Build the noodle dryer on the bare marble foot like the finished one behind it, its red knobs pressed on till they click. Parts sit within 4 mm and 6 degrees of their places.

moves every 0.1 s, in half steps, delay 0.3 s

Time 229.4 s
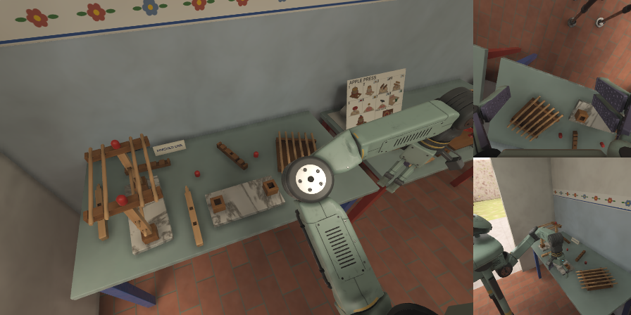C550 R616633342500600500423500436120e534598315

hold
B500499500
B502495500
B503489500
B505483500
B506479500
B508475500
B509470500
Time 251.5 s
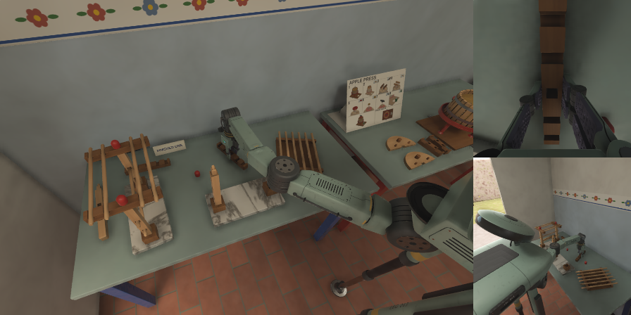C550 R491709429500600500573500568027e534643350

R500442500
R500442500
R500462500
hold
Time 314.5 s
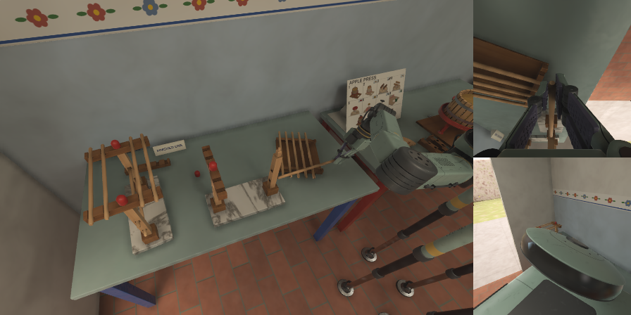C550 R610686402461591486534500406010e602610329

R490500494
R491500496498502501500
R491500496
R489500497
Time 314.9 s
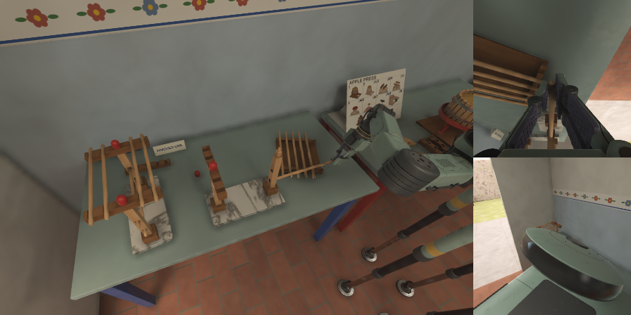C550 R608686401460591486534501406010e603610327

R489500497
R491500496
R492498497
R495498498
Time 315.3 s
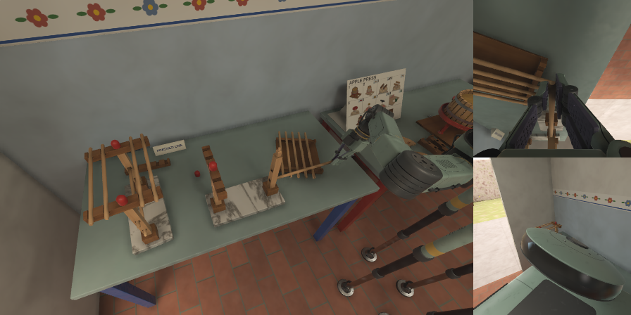C550 R606686401460590486533500406010e603610326

R497500499
hold
hold
R475500491
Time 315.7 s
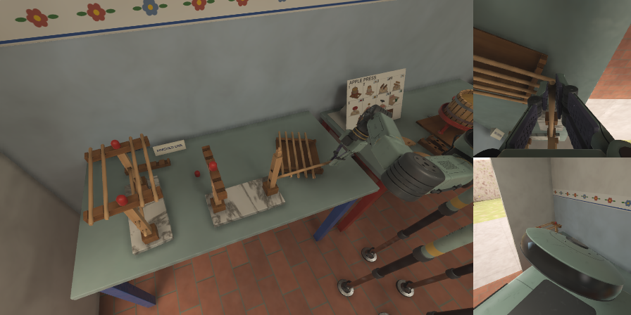C550 R605686400460590486533500406010e603610325

R450500481
R435500475
R431498475
R428498474
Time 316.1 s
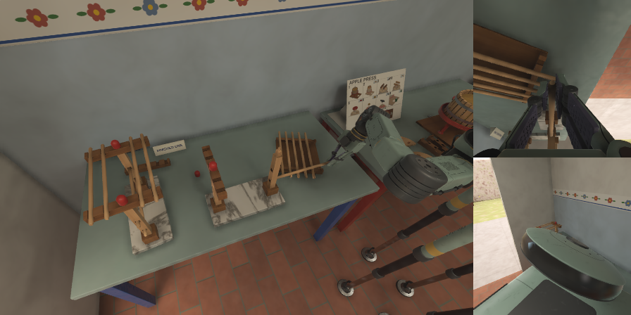C550 R599687398460591486533500406010e605610321

R429500472
R429500472501500502500
R430498474e510514477
R428498474
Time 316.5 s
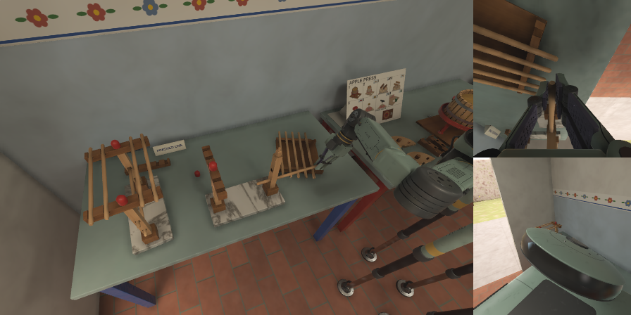C550 R584686393460591486533500406010e608612313

R428500474
R430500474
R430500474
R435498475
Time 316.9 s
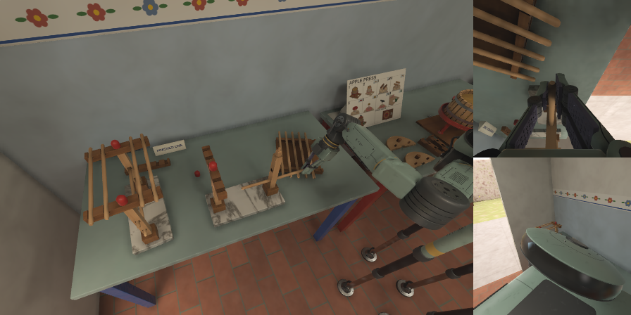C550 R568686387460591486533500406010e610614309

R447498480
R469500489
R489500497
hold
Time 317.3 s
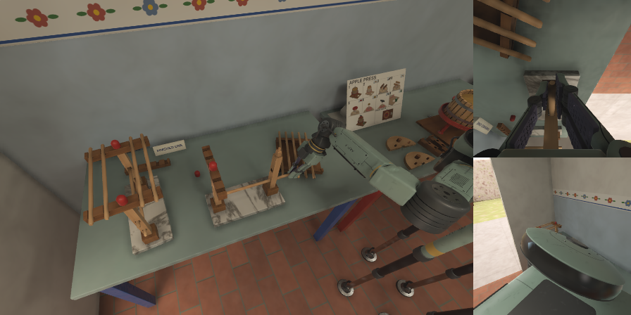C550 R554686382460591486533500406010e610616308

hold
hold
R497500499
R493500499
R490500498
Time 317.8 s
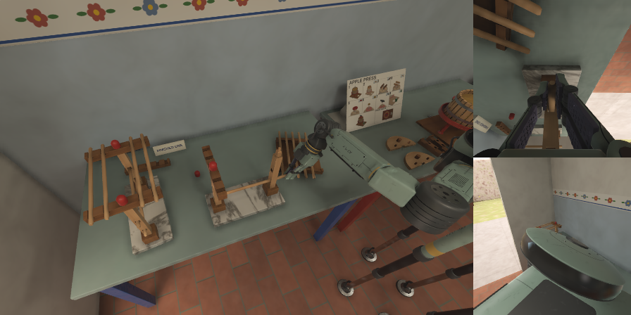C550 R553686382460590486533500406010e610616308

R490500498
R491500496
R491500496
R491500496
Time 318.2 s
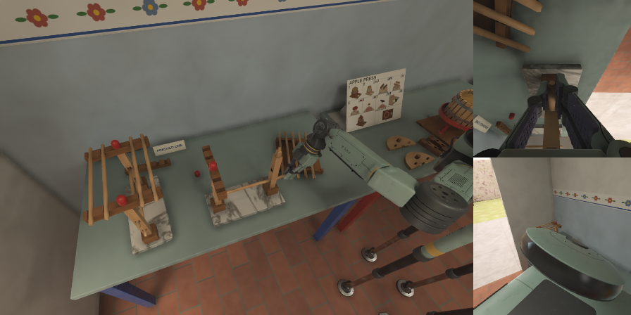C550 R551686382460590486533500406010e610616308

R492500497
R491500496
R489500497
R489498497
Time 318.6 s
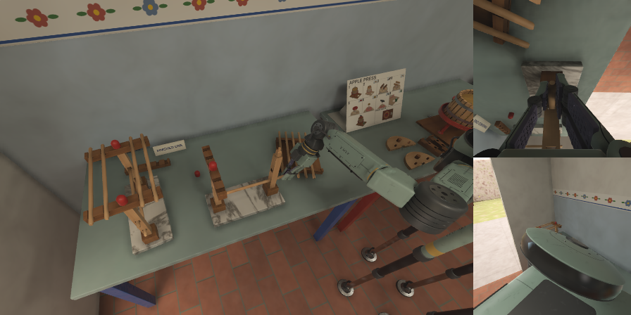C550 R549686381460590486533500406010e610616308

R492498497
R492500497500500500500
R491500496
hold
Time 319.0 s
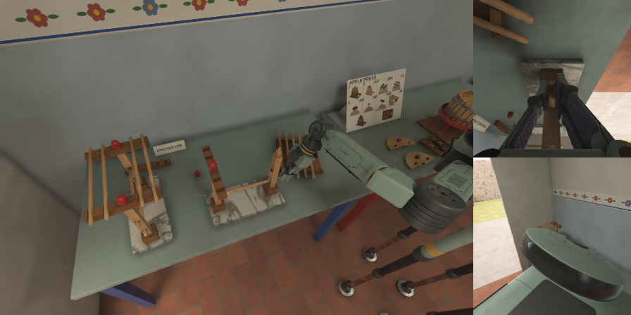C550 R547686380460591486534500406010e610617308

hold
hold
R500500500500500500516
hold
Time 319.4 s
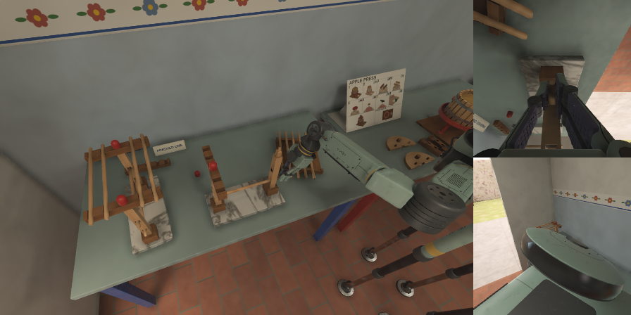C550 R546686379460591486533500406010e610617308

hold
hold
hold
hold
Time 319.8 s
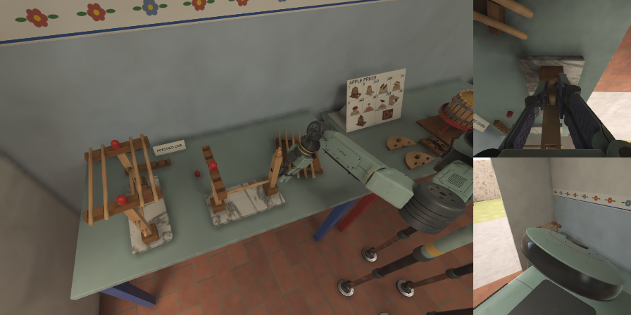C550 R546686379460591486533500406020e610617308

R512500505
R531500511
R540498508
R541496497
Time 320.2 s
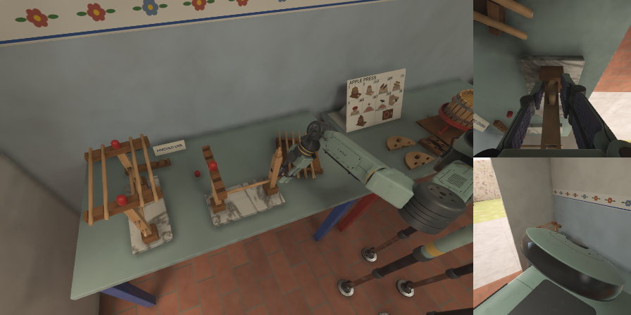C550 R547686380460591486533500406027e610617308

R528496485e515500481
R507496478
R488498481
R478500484
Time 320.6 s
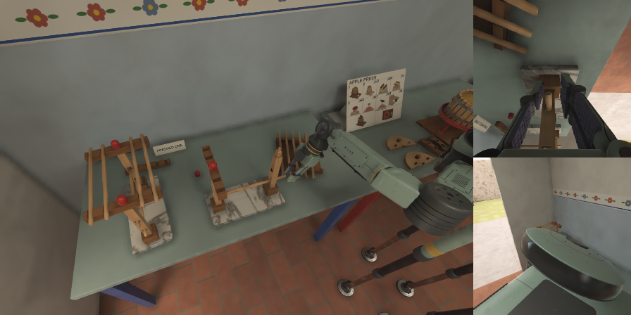C550 R554685379460590486534500406027e612615305

R474500489
R473500492
R481500494
R491500496
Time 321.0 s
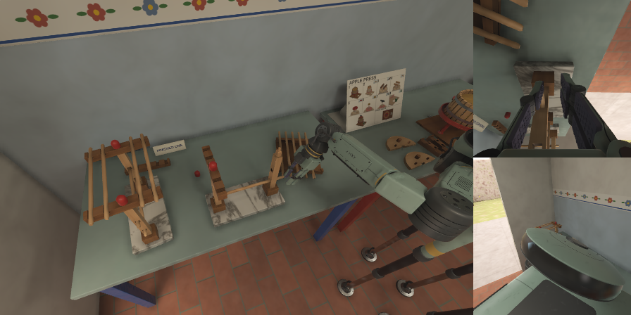C550 R550685376460591486534500406027e613616304

hold
hold
R520482508
R541464519500496500500
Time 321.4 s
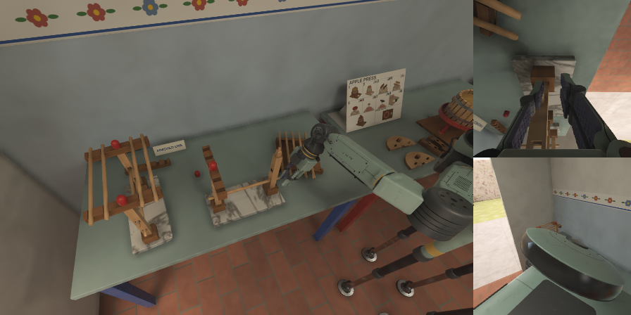C550 R548685375460591486533500406027e613617304

R551460546500484500500
R546470571500470500500
R544478592499462498500
R543484599499458498500
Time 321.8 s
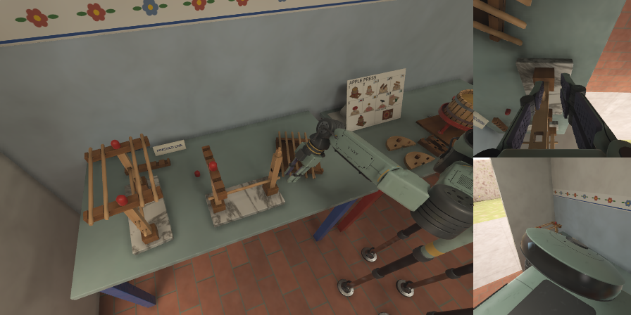C550 R555679379460591484538501408027e613612306

R543490604500460500500
R540494603500464500500
R540500603500466500500
R541504600500468500500
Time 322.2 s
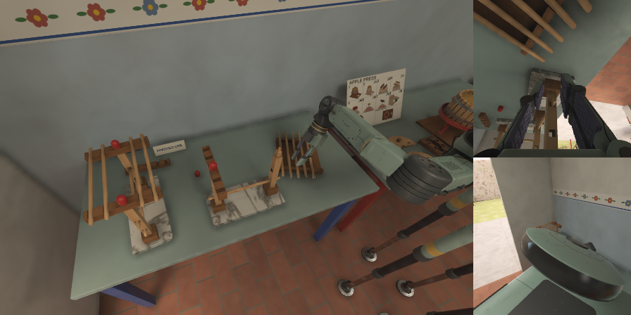C550 R564676400467591473563500422027e603608329

R542506602500468500500e480520612
R542510602500468500500
R540516603500468500500
R540520599500468500500
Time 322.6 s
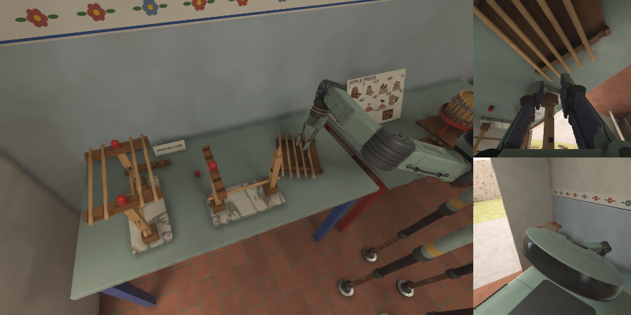C550 R574676422475590466580500441027e597610353

R539528597502468499500e514514608
R539536597503466501500e522512606
R537544593501466502500
R536552587501466502500e529534598
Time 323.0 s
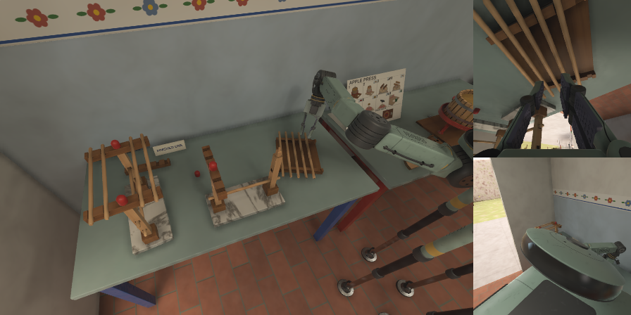C550 R583681443485590460593499462027e598615378

R528554571501468502500e530526579
R520546551503474501500e522524556
R510528528502486499500
R503510510
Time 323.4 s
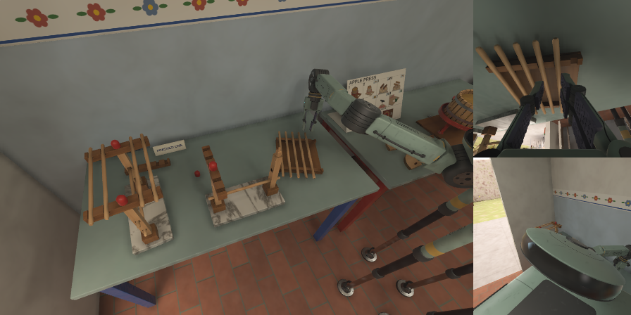C550 R591691462494590457599500487027e605621399

hold
hold
R500520500
R500542500501500502500
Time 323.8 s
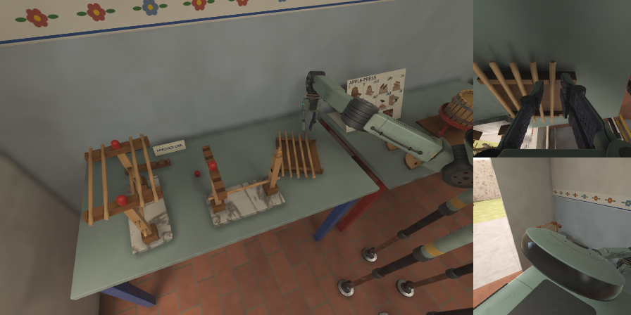C550 R592694465497590457600500493027e607623404

R502548499
R500542500
R500534500
R500524500502500499500
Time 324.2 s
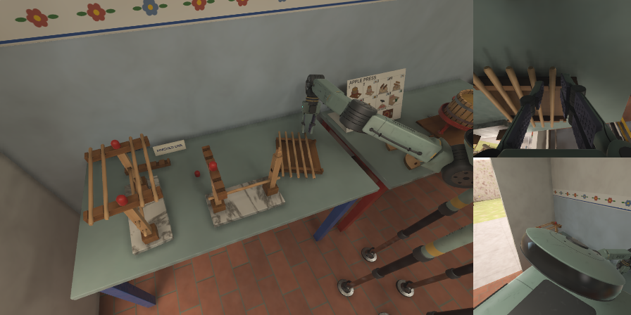C550 R592701465497590458600500493027e606627404

R500512500
hold
hold
R500500500500500500473
